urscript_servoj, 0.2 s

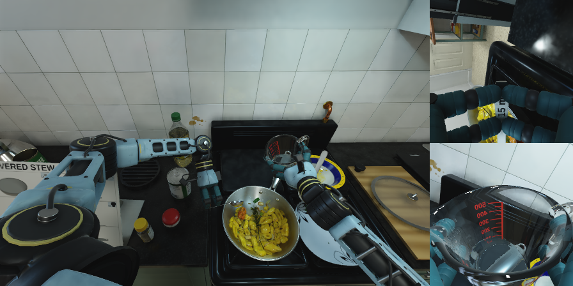R joints 47 23 -67 95 -3 -29 124, 604 77 237, 76 61 -20, 64 -68 36, 107, tips 19 -60 130, 19 63 130, -19 54 132, -19 -52 132. L joints 56 58 -78 86 -57 88 69, 367 211 111, -51 -58 -63, 40 49 -78, 0, tips 19 8 107, 19 -7 107, -19 -7 107, -19 8 107. Torso joints 859. Base. Head 33 41. Camera 127 48 662, 63 41 -66, 54 -84 0
servoj([0.8248, 0.3982, -1.1739, 1.6584, -0.0454, -0.5034, 2.1572]) # right
rq_move(11) # right
set_thumb([0.019, -0.060, 0.130]) # right
set_index([0.019, 0.063, 0.130]) # right
set_middle([-0.019, 0.054, 0.132]) # right
set_ring([-0.019, -0.052, 0.132]) # right
servoj([0.9855, 1.0155, -1.3689, 1.5094, -1.0016, 1.5309, 1.2126]) # left
rq_move(255) # left
set_thumb([0.019, 0.008, 0.107]) # left
set_index([0.019, -0.007, 0.107]) # left
set_middle([-0.019, -0.007, 0.107]) # left
set_ring([-0.019, 0.008, 0.107]) # left
set_torso([0.859])
set_base([0.000, 0.000, 0.0000])
set_head([0.5762, 0.7141])

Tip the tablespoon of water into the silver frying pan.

servoj([0.8236, 0.3997, -1.1727, 1.6626, -0.0489, -0.5044, 2.1567]) # right
rq_move(44) # right
set_thumb([0.019, -0.027, 0.132]) # right
set_index([0.019, 0.013, 0.130]) # right
set_middle([-0.019, 0.012, 0.129]) # right
set_ring([-0.019, -0.011, 0.129]) # right
servoj([0.9567, 0.9270, -1.3616, 1.3198, -0.8763, 1.6687, 1.1436]) # left
set_thumb([0.019, 0.007, 0.107]) # left
set_index([0.019, -0.006, 0.106]) # left
set_middle([-0.019, -0.006, 0.106]) # left
set_ring([-0.019, 0.007, 0.106]) # left
set_base([0.000, 0.000, 0.0001])
set_head([0.5745, 0.7140])
